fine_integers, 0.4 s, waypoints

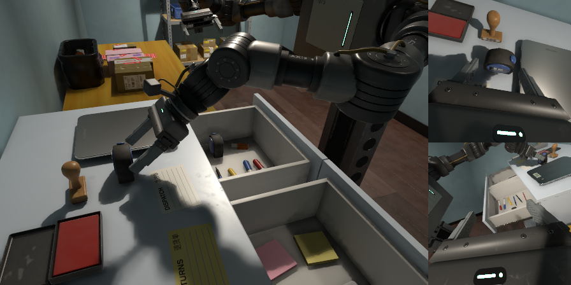R 488 -209 352, 1 96 -27, 99 -4 -13, 110. L 792 279 248, 76 0 -65, -1 -100 0, 88. Camera 794 767 602, -28 -77 -58, -95 33 2
48759,-20879,35177,-14909,-12890,-9789,11000,79168,27903,24800,28481,-123,13217,8800

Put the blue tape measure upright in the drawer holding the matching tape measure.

48688,-20864,35229,-14899,-12896,-9794,11000,81662,27948,22671,28445,-134,13259,8800
